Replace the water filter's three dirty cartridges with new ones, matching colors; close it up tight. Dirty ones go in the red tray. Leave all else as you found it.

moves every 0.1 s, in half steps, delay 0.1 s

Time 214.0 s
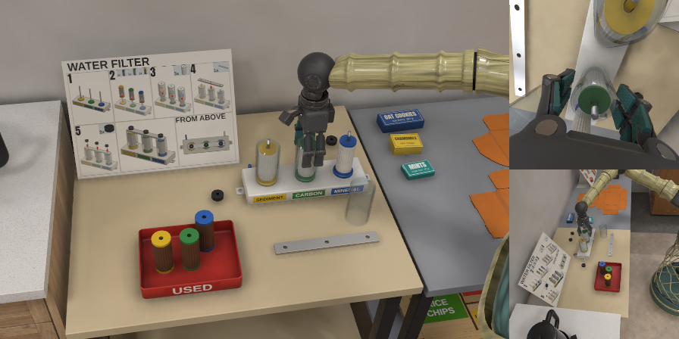C544 R537753531500600500484500599082e647671487

hold
hold
R499498498
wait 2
R499470498
R499442498
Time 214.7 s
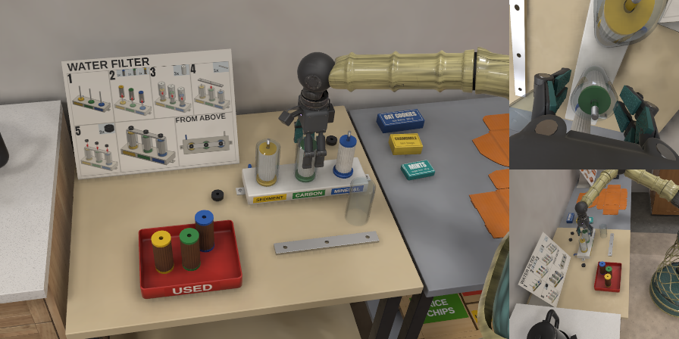C544 R537752531500600500484500599083e647671487

R499416498
R504408494
R523420477
R545450457
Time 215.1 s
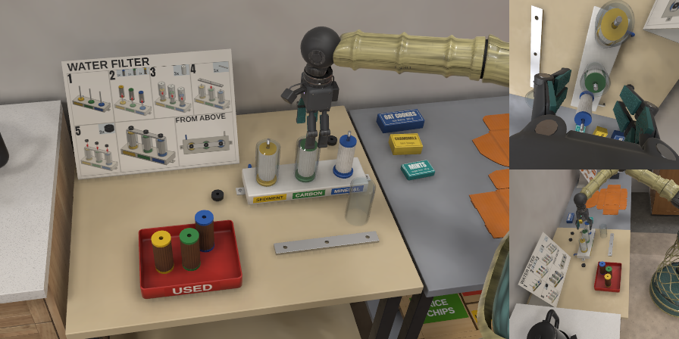C544 R539733529500600500484500599083e652667484

R560494446
R564534442
R566552441
R568554440
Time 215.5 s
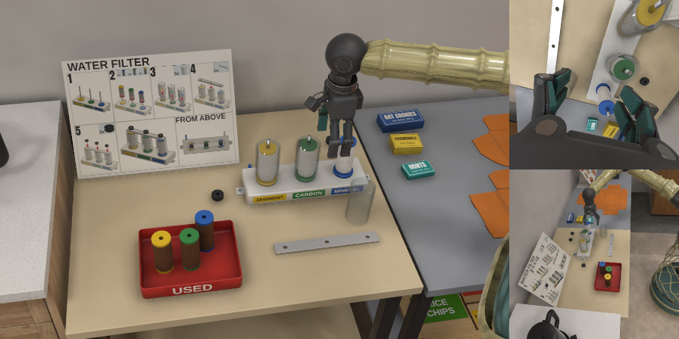C544 R551735518500600501484499599083e664674482

R565552439
R558548442498500501500
R545538457
R531526471
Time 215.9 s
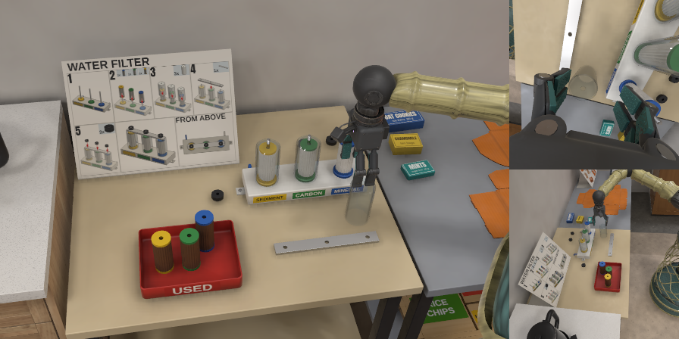C544 R565745506499600501484499599083e681693477

R514514483
hold
hold
hold
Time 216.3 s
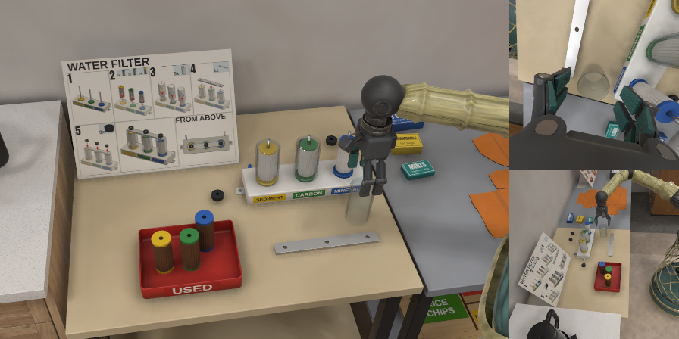C544 R568748504499600500484500599083e685700475

hold
R502500499
hold
hold
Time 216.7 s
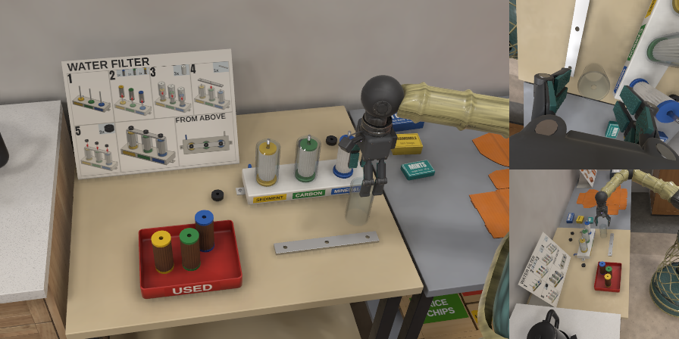C544 R568748504499600500484500599083e685700475

hold
R499516498
R501534497
R502544499
R500544500
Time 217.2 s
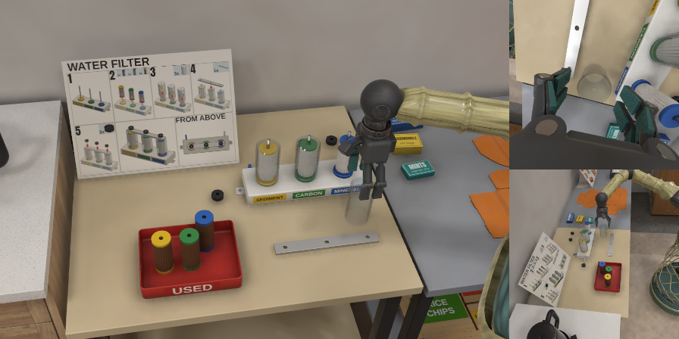C544 R568752504500600500484500599083e685701474

R499536498
R499526498
R499514498
hold
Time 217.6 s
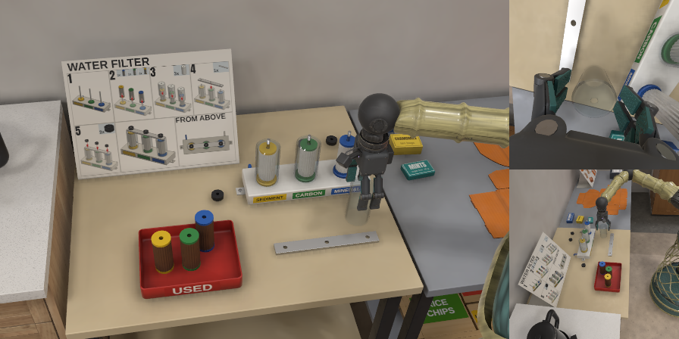C544 R568760504500600500484500599083e686702474

R499498498
R499498498500500500463
hold
hold
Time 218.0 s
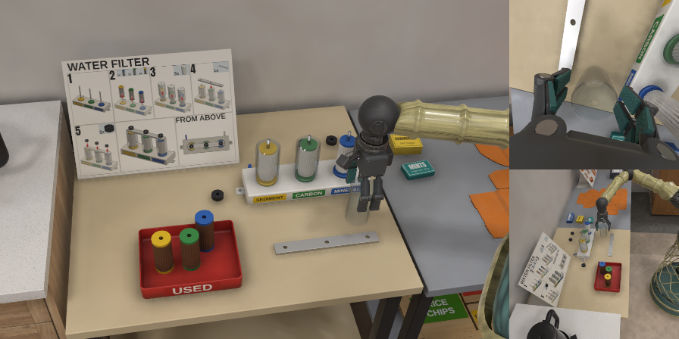C544 R568761504499600500484500599079e686702474

hold
hold
hold
R499486498
R499470498
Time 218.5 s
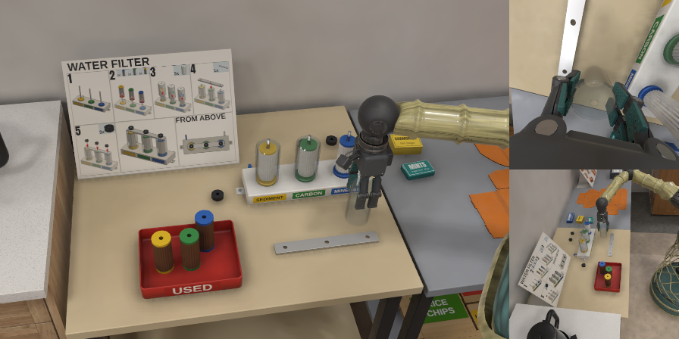C544 R568761504500600500484500599056e686702474

R500444500
R500420500
R499406498
R498400501
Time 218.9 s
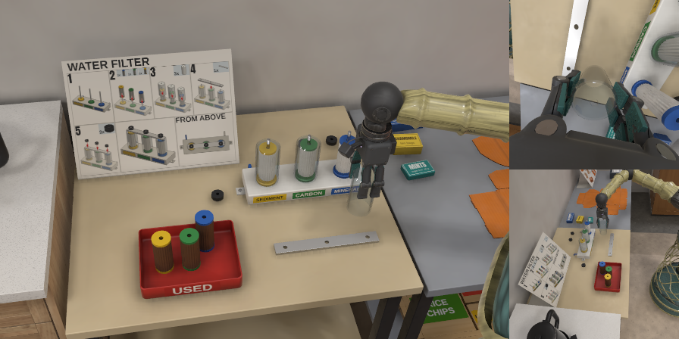C544 R568750504499600500484500599056e686701474

R497400508
R496402517
R493408534
R488418549501500497500
